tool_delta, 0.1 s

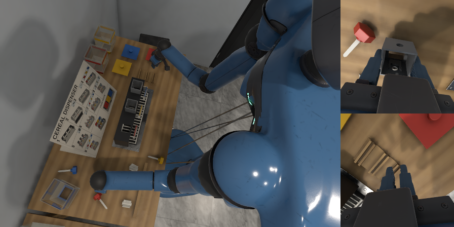R 98 1089 742, -12 98 13, 73 0 68, 14. L -126 1116 42, 0 100 0, 18 0 98, 55. Base. Camera 1179, 17 92 36, 98 -18 0

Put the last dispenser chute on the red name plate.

R500500500 L499515468500500500490
